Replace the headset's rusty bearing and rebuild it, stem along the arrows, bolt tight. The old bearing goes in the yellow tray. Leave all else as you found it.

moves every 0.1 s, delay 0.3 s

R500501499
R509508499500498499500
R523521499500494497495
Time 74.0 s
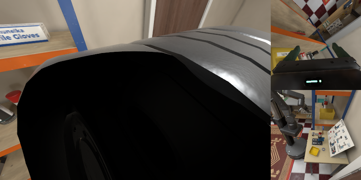C543 R425604310432566469503461408110e506516255

R535528502501491496500
R542527506503489496500
R546524511506488495500
R548520517509488494500
R548515523512486493500
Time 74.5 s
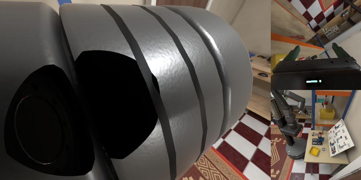C543 R436613311438569464511461408110e499514258

R546510529515485493500
R543505534517484493500
R541502538518483493500
R537498542520481493500
R533494544521479494500
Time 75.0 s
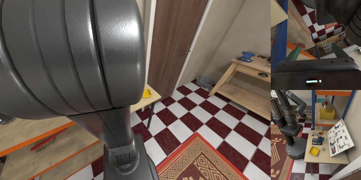C543 R462621323455582466531479407105e489512268

R529490546521477494500
R525488548522476494500
R521486550522475494500
R519483551522473493500
R516482551521471491500
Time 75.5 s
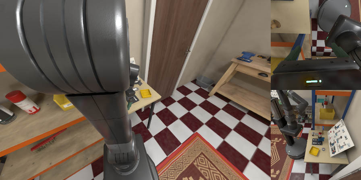C543 R480618347474595486564507424105e486511274

R514481550520471490500
R513481549519471489500
R514482546518472487500
R512485537514477487500
R509489525510484490500
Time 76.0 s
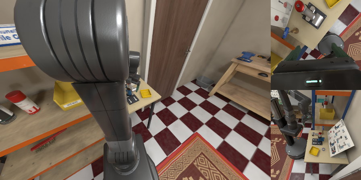C543 R490608375488598513595515472105e486511280

R505493514506492494500
R502497505503497497500
hold
hold
hold
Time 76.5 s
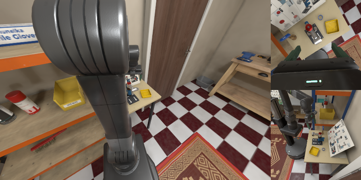C543 R495602390498596529600500505105e486511284

hold
hold
R500501497
hold
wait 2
B499498502
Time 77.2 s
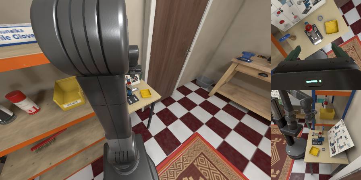C543 R495602390499595530600500505105e486511284

B497493509
B495485517
B492477526
B489470534
B487463541
B486457548
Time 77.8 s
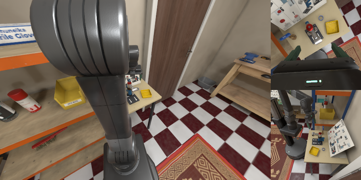C543 R495602390499595530600499505105e487511284

B484452555
B483447561
B482443565
B481439569
B480437572
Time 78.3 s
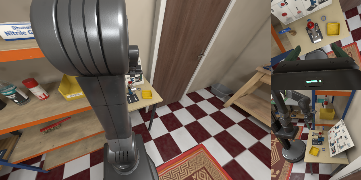C543 R495602390499595530600500505105e486511284

B480435574
B480434575
B480434575
B480435574
B480437572
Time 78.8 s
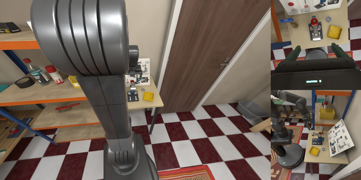C543 R495602390499595530600500505105e486511284

B481440568
B482443564
B482448561
B483454556
B485460548
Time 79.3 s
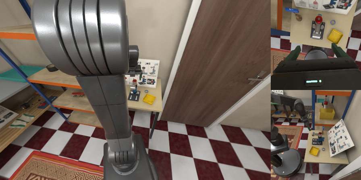C543 R494602390499595530600500505105e485511285

R497501499500500500500 B487465540
B490471532
B493478524
B496485516
B498493507
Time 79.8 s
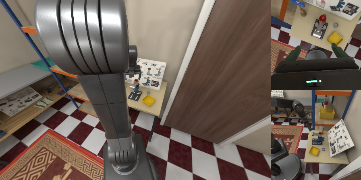C543 R492602391499595530600500505105e483511287

R499500498
hold
hold
hold
hold
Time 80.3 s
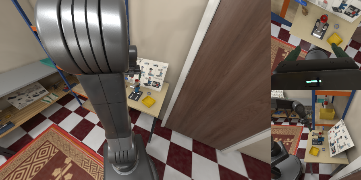C543 R492602391498595530600500505105e483511287

hold
R499502498
R499507498e500507508
R499515499e500516508
R499521499e500521508
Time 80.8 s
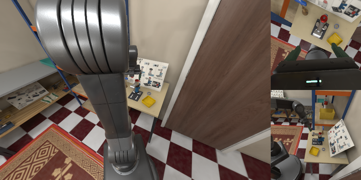C543 R493602391498595530600500505105e483511287

R499523499e500521508
R499520498e500521507
R499514498e500518506
R499506499
hold
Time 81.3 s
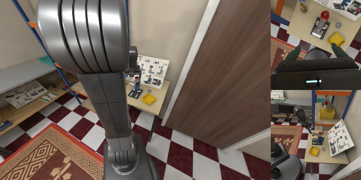C543 R493603391498595530600500505105e483510287

hold
hold
hold
R494504514498504500500
R488508531495508500500
R484511541494510500500
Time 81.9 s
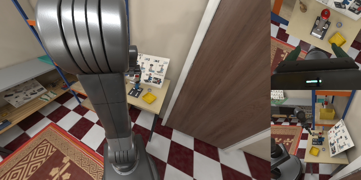C543 R493602392498595530600500505105e483511287

R483510542494511500500
R483509542494511501500
R483510543494511501500
R483510543494511501500
R482510543494511502500
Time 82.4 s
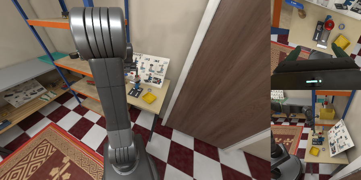C543 R487606408502598521600500491105e480514308

R483510543495511502500
R483510543495511502500
R483510542495511502500
R484511538495510502500
R489514525497506502500
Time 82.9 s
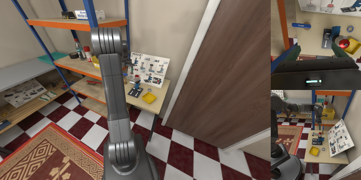C543 R478611433503600508595500469105e474527337

R494515511499503501500
R498508502
R499503499
hold
hold
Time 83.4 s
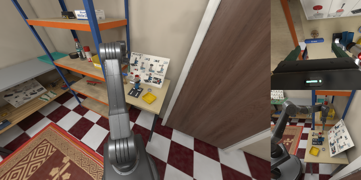C543 R471618450500600500590500455105e470542357

hold
hold
hold
R498500499
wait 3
R499511501
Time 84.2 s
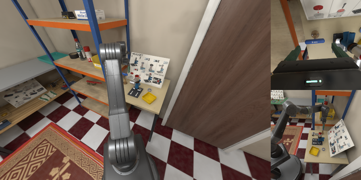C543 R471619450500600500589500455105e470543357

R498523503
R498528502
R499526500
R499522498
R499517498
R499509498
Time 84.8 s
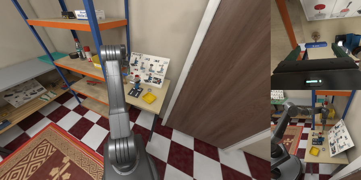C543 R470627452500600500589500455105e469545359

hold
hold
R500500499500500500460
R500501499500500500460
R499501499500500500460
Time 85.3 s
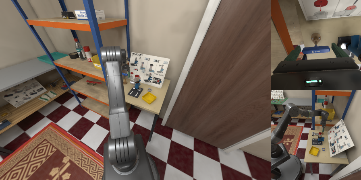C543 R470634452500600500589500455105e469547361

hold
R499500498500500500460
R499500498500500500460
R500500498500500500490
R499500499500500500490
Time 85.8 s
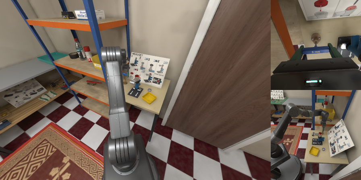C543 R470634452500600500590500455079e469547361

R499500499500500500490
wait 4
R500484498
R500468498
R499462498
R500464498500501500500
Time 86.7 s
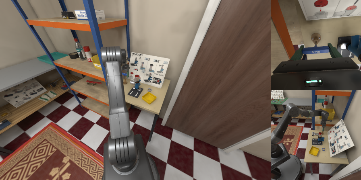C543 R470633452500600500590500455079e469547361

R506466492500511500500
R513467485500522500500
R519469480500532500500
R523473476500540500500
R525474474500542500500
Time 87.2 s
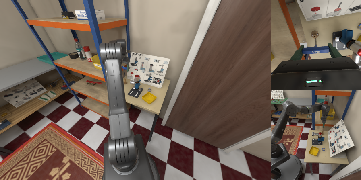C543 R472613450500600500584500445079e470542357

R525473474500542500500
R525474474500543500500
R525474474500543500500
R525473475500543500500
R525473475499543500500
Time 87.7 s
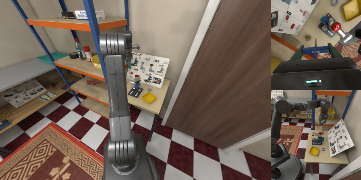C543 R486598437500600501522501402079e477531344

R524475475499542500500
R523478476500539499500
R516490482500528499500
R509502489500516500500
R504505495499508500500
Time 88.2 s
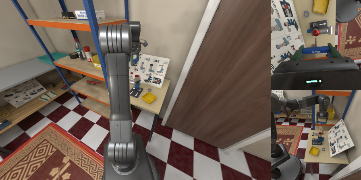C543 R500583424500600500443500418079e483523331

hold
hold
hold
R497506500501488500500
R496511502501477500500
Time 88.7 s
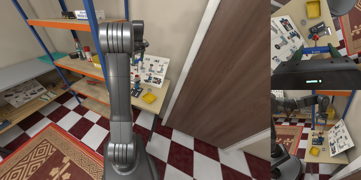C543 R504583420500600500426500433079e485521327

R496512503500476500500
R497510503500479500500
R498508501501488500500
R498505499
R499502498500499500500
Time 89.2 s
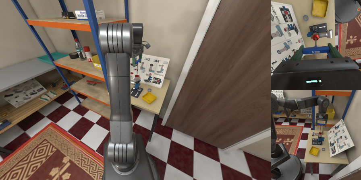C543 R503587422500600500450500414079e484522329

hold
hold
R499500498
hold
R499501498
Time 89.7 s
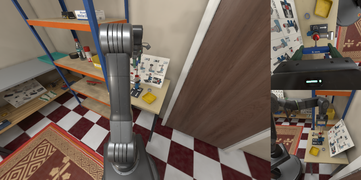C543 R503589422500600500456500410079e484522329

R499503499
R499505499
R499506498
R499504498
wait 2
R499502499500476500500
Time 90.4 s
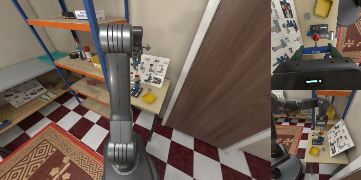C543 R503590422500600501456500410079e484522329

R499502499500451500500
R499502499500443500500
R499502499500442500500
R499502499501442500500
R499502499501442500500
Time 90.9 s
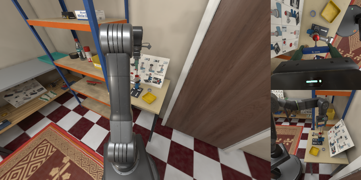C543 R503590422500600500501500400079e484522330

R499502499501442500500
R499502500500442500500
R499502500500442500500
R499502499501442500500
R499502499501442501500
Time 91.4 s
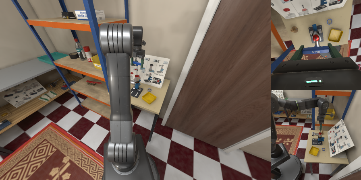C543 R503590422500600500590500457079e484522330

R498502499501442501500
R498502499501443500500
R498502499501443500500
R498502499500442501500
R498502499500442501500
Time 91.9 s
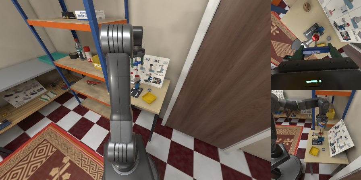C543 R503590422500600499579500561079e484522330

R498502499500442501500
R498502499500442501500
R498502498500442501500
R498502498500442501500
R498502498500442501500
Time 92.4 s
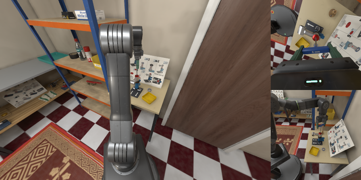C543 R503590422501600499481501598079e484522330

R498502498500446500500
R498501498500467500500
R499500498500489501500
R499497498
R498495498500504500500
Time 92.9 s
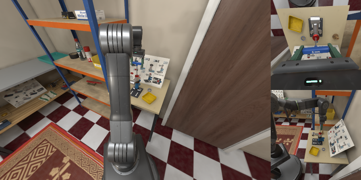C543 R503590422501600500406501535079e484522330

R498495498500524500500
R499498498500545500500
R500500498500555500500
R499501499500557500500
R499500499500556500500
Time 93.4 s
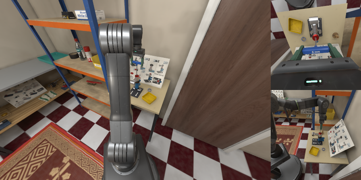C543 R503588422500600500416500555079e484522329

R499500498500556500500
R499500498500557500500
R499500498500557500500
R499501499500557500500
R499501499500557500500
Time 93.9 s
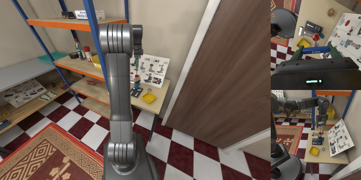C543 R503588422500600500509500600079e484522329

R499500498500557500500
R499500498500557500500
R499500498500556500500
R499500499500556500500
R500500499500557500500
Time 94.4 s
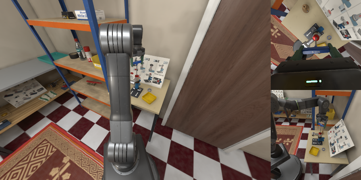C543 R503588422500600500593500537079e484522329

R500500498500557500500
R499500498501557500500
R499500498501557500500
R499500498500557500500
R499501498500557500500
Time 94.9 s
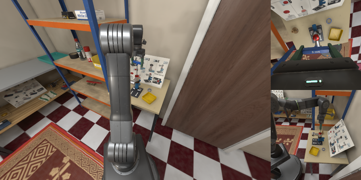C543 R503588422500600500575500434079e484522330

R499501499500557500500
R499500498500556500500
R499500498500556500500
R499500498501553500500
R499502499501533500500
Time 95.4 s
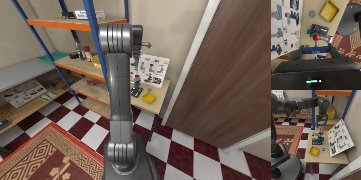C543 R503588422500600500475500403079e484522329

R499504499500511500500
R499505499
R499505498
hold
hold
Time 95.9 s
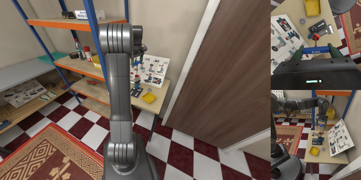C543 R503589422500600500424500435079e484522329

hold
R499502498500476500500
R499502498500451500500
R499502499500443500500
R499502499500443500500
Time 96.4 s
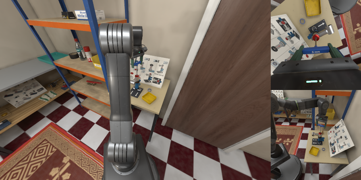C543 R503590422500600501427501432079e484522329

R499502499500443500500
R499502499500442500500
R499502499500442500500
R499502499501442500500
R499502499501442500500
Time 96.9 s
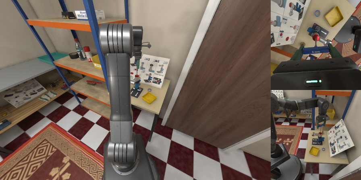C543 R503590422500600500525500403079e484522330

R499502499501442500500
R498502499500442500500
R498502499500443500500
R498502499500443500500
R498502499500442501500
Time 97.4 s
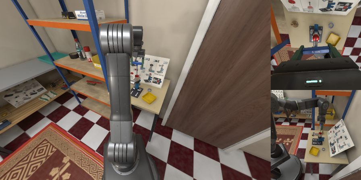C543 R503590422500600500598500479079e484522330

R498502499500442501500
R498502499500442501500
R498502499500442501500
R498502498500442501500
R498502498500442501500
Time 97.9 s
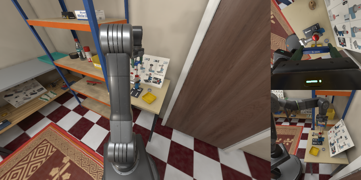C543 R503590422501600499563500577079e484522330

R498502498500442501500
R498502498500442501500
R498502498500442501500
R498502498500443501500
R498502498499447501500
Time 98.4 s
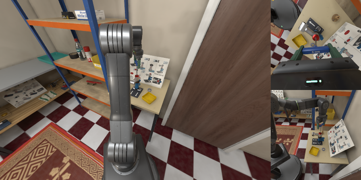C543 R503590422501600500460501591079e484522330

R498501498499466500500
R498500498
R499497498500498501500
R499495498500503501500
R498495498500524501500
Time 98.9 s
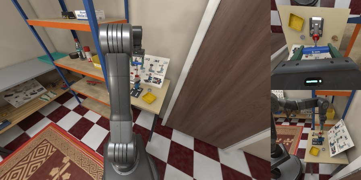C543 R503590422501600500405501531079e484522329

R499498498500546500500
R500500498500555500500
R499501499500557500500
R499500499500557500500
R499500498500556500500
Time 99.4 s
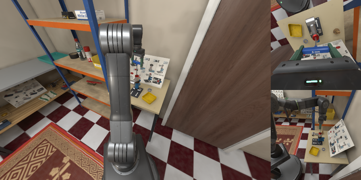C543 R503588422500600500429500571079e484522329

R499500498500556500500
R499500499500557500500
R499501499500557500500
R499501498500557500500
R499500498500557500500
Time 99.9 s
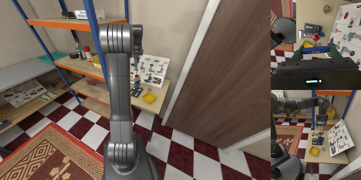C543 R503588422500600500530500595079e484522329

R499500498500557500500
R499500499500557500500
R499500499500556500500
R499500498500556500500
R499500498500557500500
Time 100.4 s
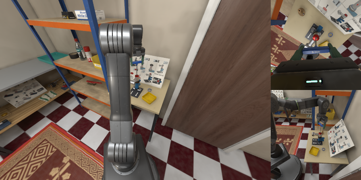C543 R503588422500600500599500516079e484522329

R499500498500557500500
R500501498500557500500
R500501498501557500500
R499500499501557500500
R499499498500557500500
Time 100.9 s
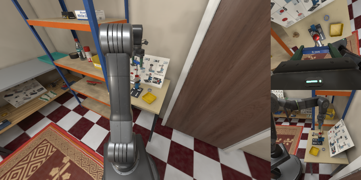C543 R503588422500600500559500420079e484522329

R499500498500557500500
R499501498500556500500
R499501498500552500500
R499502499500533500500
R499504499
